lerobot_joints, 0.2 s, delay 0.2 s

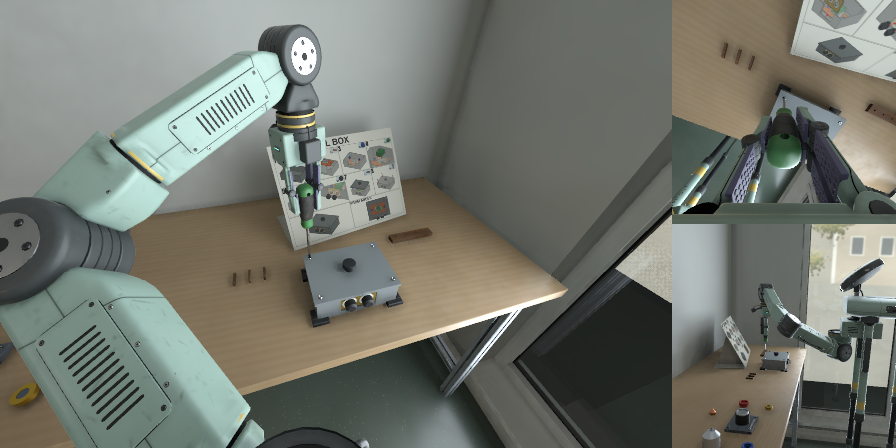R joints -44 113 62 95 63 113 -87, 657 -72 231, 0 0 -100, 41 -91 0, 30. Torso joints 598. Base. Head -16 37. Camera 239 -23 491, 77 -21 -61, -27 -96 0
{"j1.pos": -43.9, "j2.pos": 112.7, "j3.pos": 62.1, "j4.pos": 95.5, "j5.pos": 62.5, "j6.pos": 113.2, "j7.pos": -87.4, "grip.pos": 25, "t1.pos": 597.7, "forward.pos": 0.0, "left.pos": 0.0, "turn_left.pos": 0.0, "pan.pos": -15.6, "tilt.pos": 37.4}

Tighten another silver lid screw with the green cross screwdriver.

{"j1.pos": -43.5, "j2.pos": 112.5, "j3.pos": 62.4, "j4.pos": 95.4, "j5.pos": 62.8, "j6.pos": 113.0, "j7.pos": -31.0, "grip.pos": 0, "t1.pos": 597.1, "forward.pos": 0.0, "left.pos": 0.0, "turn_left.pos": 0.0, "pan.pos": -15.5, "tilt.pos": 37.4}
